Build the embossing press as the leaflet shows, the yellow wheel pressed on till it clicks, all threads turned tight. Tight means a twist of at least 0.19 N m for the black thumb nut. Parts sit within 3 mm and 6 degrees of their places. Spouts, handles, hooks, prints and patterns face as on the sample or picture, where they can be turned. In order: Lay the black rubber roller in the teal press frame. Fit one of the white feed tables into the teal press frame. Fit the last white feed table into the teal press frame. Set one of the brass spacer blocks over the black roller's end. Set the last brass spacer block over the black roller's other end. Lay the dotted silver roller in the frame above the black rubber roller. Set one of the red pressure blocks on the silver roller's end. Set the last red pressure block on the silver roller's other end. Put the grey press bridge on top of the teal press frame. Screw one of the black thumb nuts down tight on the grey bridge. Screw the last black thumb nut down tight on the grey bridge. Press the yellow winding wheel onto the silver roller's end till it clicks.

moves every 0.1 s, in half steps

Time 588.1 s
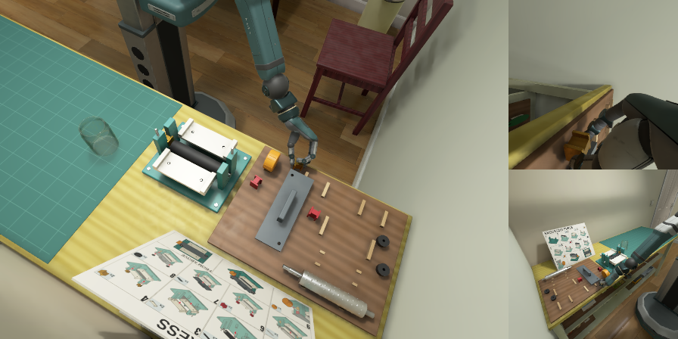C562 R555687355488566426599500484011t522531625i523569627m505544611e497586446

Rt502511498m499505504
hold
hold
R500478500
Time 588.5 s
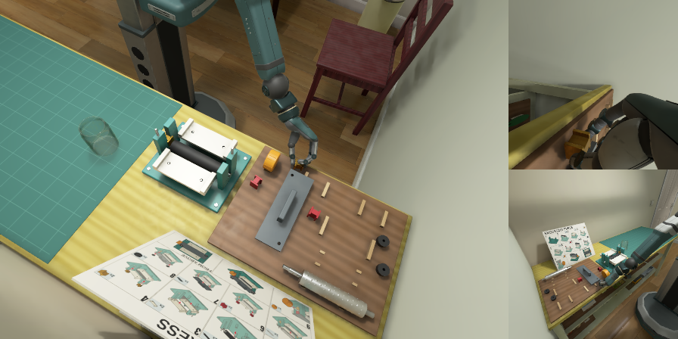C562 R555687355488566426599500484012t523532625i524570627m504549614e497586446

R498454499
R494426495500502500500
R485410490
R470406480500506500500
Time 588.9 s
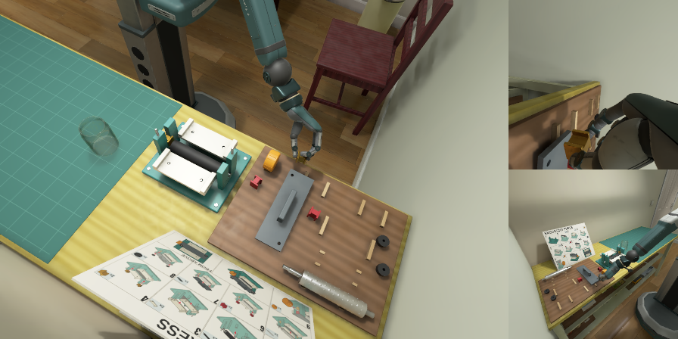C562 R553671353487566426598500483012t523532625i524570627m504549614e494578449

R454414471501510498500
R437428460501514498500
R425444452501516498500
R419460447501516498500
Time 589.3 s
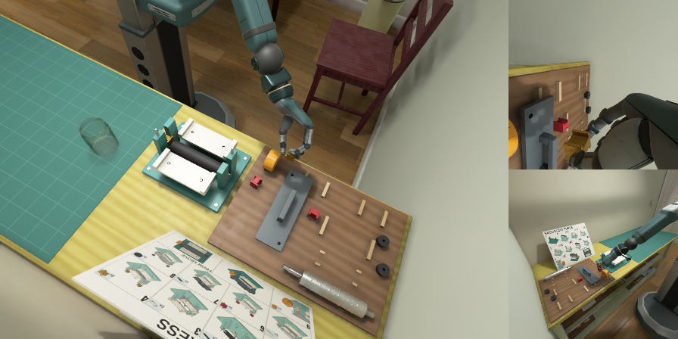C562 R540658345481567428596499473012t523532625i524570627m504549614e486570451

R415470443501518498500
R415482446501516498500
R419490450503516500500
R437494460501512498500
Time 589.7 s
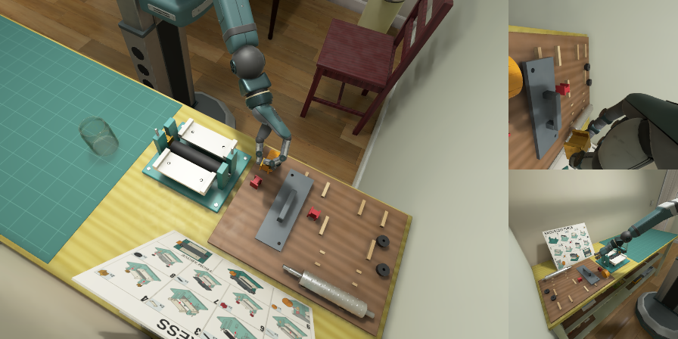C562 R523654335473568432593499462012t523532625i524570627m504549614e480570448

R457496471500508500500
R476498485500504500500
hold
R497500500
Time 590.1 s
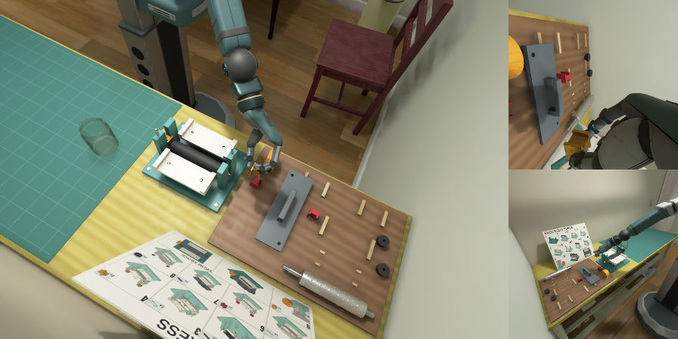C562 R519654332471568433591499460012t523532625i524570627m504549614e478571447

hold
Rt498501499m500501502
Rt498501498m500506504
Rt499501498
Rt501505498m500506504
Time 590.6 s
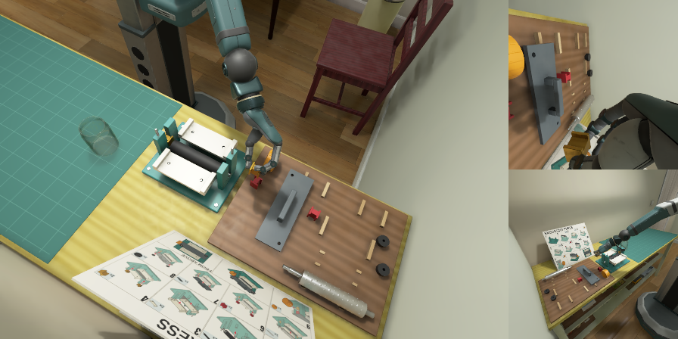C562 R519654332471568433591499460016t521529625i523568627m504553618e478571447

Rt502509498m501506503
Rt502508499m501506503
Rt502506500m500507503
Rm500507503
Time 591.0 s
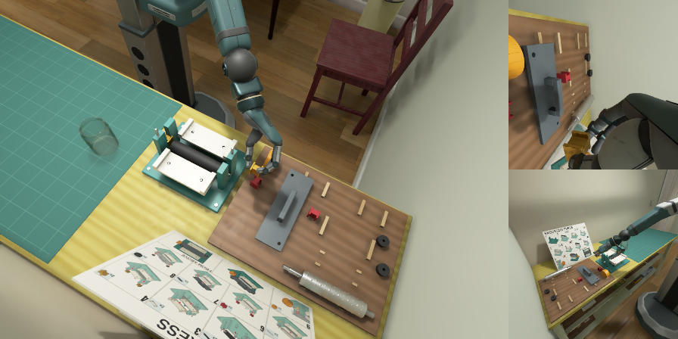C562 R519654332471568433591499460019t523530625i523568627m505560621e478571447

hold
hold
Rt497505499m500506502
Rt496506498m500506502
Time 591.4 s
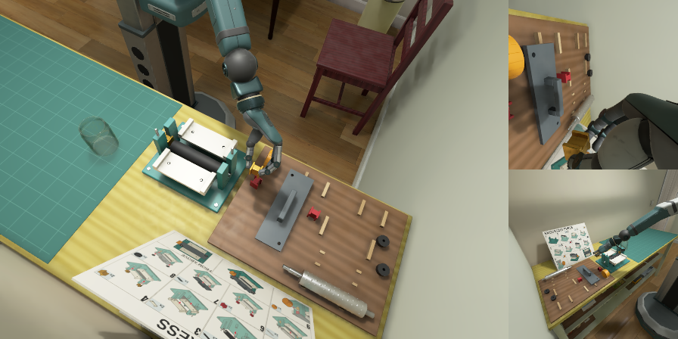C562 R519654332471568433591499460023t523530626i523568627m505566624e478571447

Rm500506501
Rm500505500
Rt502507498
Rt502510498
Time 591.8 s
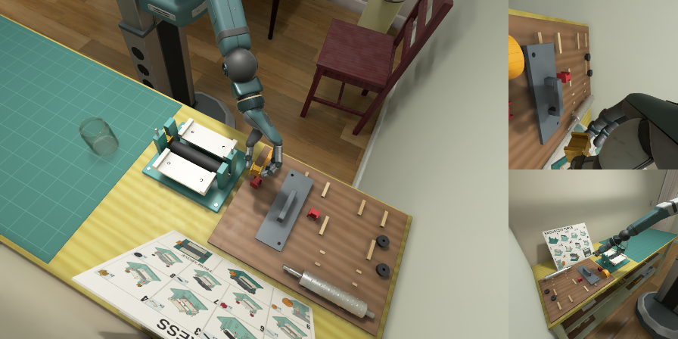C562 R519654332471568433591499460026t520530625i523568627m504573625e478571447

Rt502511498
hold
hold
hold
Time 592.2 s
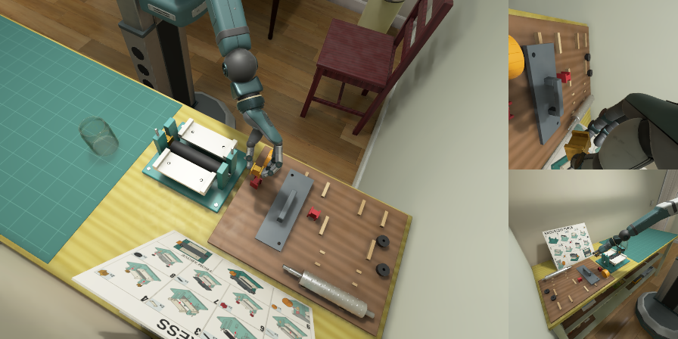C562 R519654332471568433591499460025t521533625i524570627m504574625e478571447

R485500508498502499500
R469502518497504497500
R451502529495506496500
R442506537495508496500
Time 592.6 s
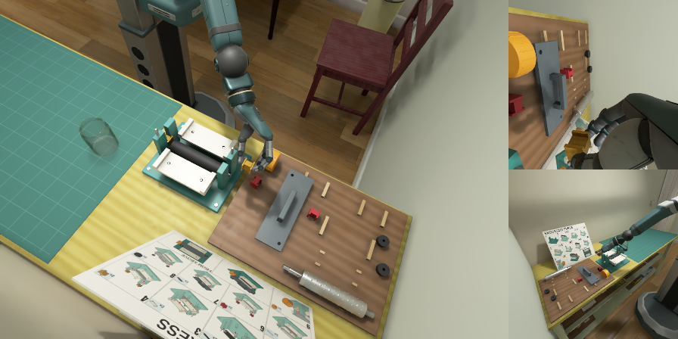C562 R512655336470567432590496457025t521533625i524570627m504574625e475567449

R438506536495508496500
R440508533494508498500
R455510525494506498500
R470512517
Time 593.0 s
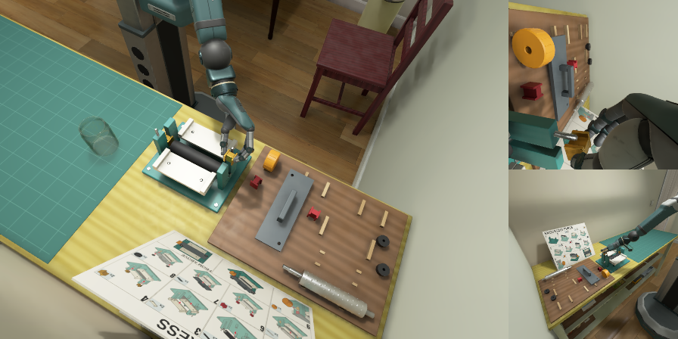C562 R502656343469565431588492453025t521533625i524570627m504574625e471563453

R485508508500502500500
hold
hold
hold
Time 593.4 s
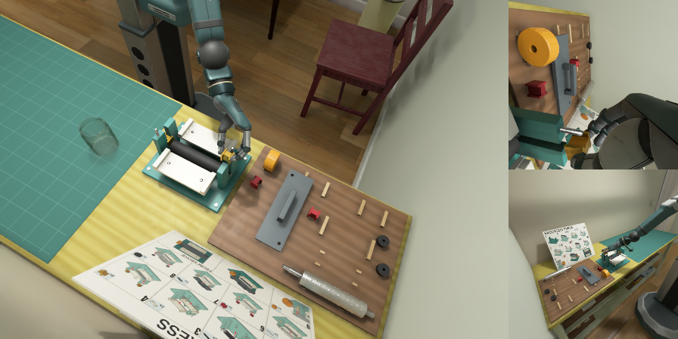C562 R500657343468565431587492452025t521533625i524570627m504574625e471562453

R500506500494500500500
R499514502490498502500
R499518502
R500518500496498502500
